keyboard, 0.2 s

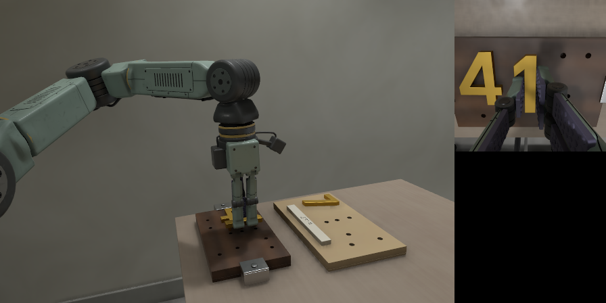R 9 267 530, 0 100 0, 22 0 -98, 12. Camera 320, -2 26 97, 100 8 0

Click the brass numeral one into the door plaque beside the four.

> f7 x12
